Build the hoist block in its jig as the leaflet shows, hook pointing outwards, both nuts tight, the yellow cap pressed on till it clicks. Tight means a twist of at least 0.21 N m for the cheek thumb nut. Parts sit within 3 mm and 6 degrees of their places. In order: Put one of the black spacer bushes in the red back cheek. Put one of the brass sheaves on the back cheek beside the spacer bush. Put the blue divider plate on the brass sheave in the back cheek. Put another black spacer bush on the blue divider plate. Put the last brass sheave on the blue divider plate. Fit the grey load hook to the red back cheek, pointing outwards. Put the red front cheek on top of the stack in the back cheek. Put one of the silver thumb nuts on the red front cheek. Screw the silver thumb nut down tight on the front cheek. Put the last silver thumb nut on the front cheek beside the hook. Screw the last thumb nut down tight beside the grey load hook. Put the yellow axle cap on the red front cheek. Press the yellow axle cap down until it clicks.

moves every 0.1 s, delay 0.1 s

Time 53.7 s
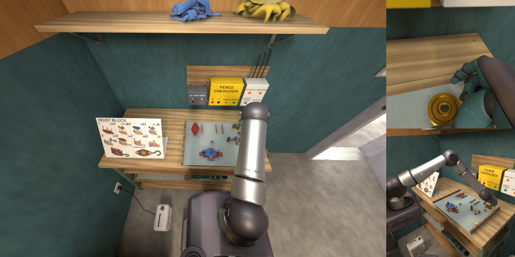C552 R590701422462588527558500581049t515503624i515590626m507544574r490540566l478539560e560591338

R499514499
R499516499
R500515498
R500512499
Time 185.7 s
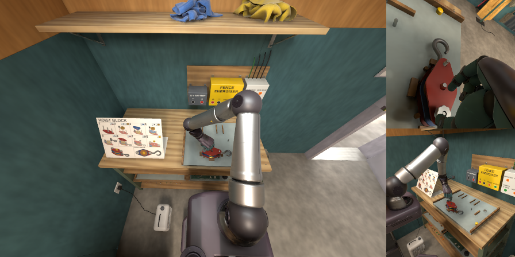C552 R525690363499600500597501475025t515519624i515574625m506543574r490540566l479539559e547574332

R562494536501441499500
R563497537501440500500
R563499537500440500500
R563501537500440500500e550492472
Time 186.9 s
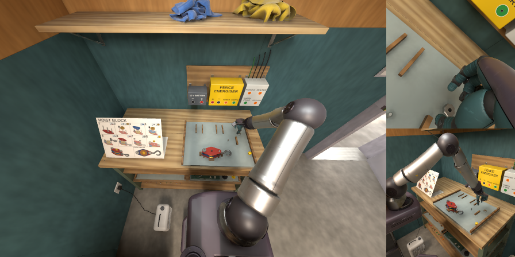C552 R583692401500600500486500599025t515519624i515574625m506543574r490540566l479539559e583573318

R518524506
R507513502
R502504500501498500500
hold
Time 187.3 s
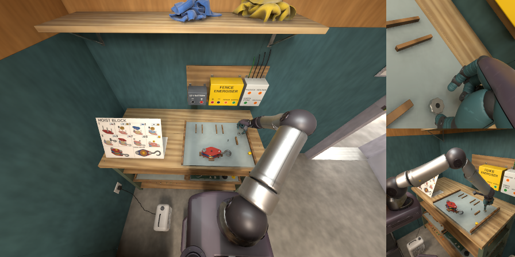C552 R592701404500600500459500591025t515519624i515574625m506543574r490540566l479539559e589586321

hold
hold
R500503500
R500507500
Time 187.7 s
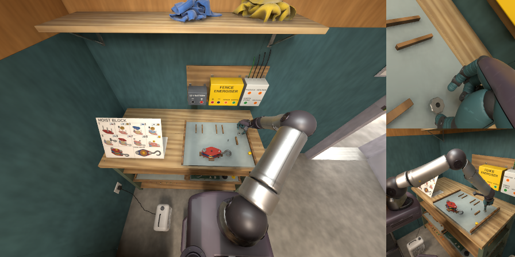C552 R592701405500600500459500591025t515519624i515574625m506543574r490540566l479539559e590587321

R500512500500501499500
R500515500
R499515499
R499515499
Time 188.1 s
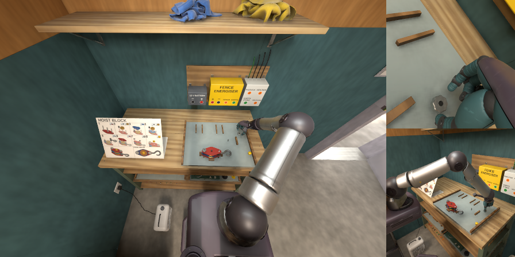C552 R592705405500600500460500591025t515519624i515574625m506543574r490540566l479539559e590589322

R500512499
R500508499
R500504499
hold
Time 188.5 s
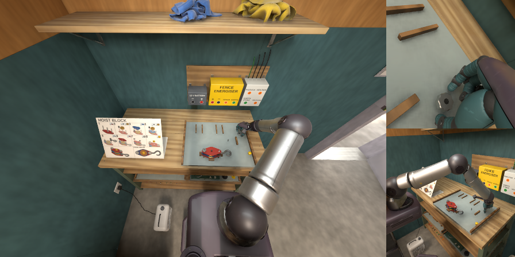C552 R592709405501600500460500592025t515519624i515574625m506543574r490540566l479539559e591593322

hold
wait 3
R498499499
hold
hold
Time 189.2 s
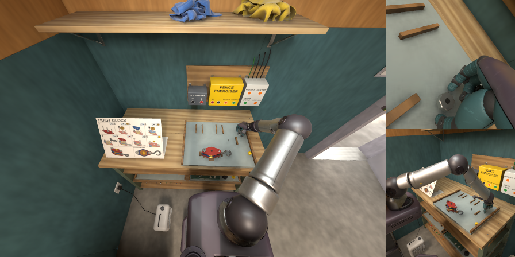C552 R592709405501600500460500592025t515519624i515574625m506543574r490540566l479539559e591593322

hold
hold
Rt500512500i500488500
hold
Rt500512500i501488500
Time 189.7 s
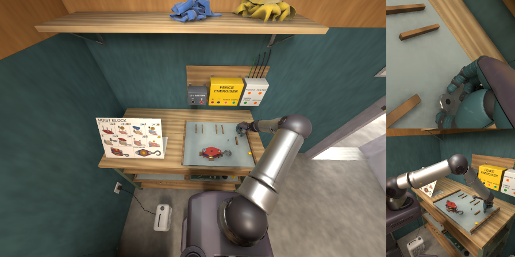C552 R592709405501600500460500592016t515525625i515569626m506543574r490540566l479539559e591593322

Rt500499500i500498500
Rt501505498i501492497m500500499r500501499
Rt501512496i502486495m501500497r500500497l500500498
Rt501518494i502483494
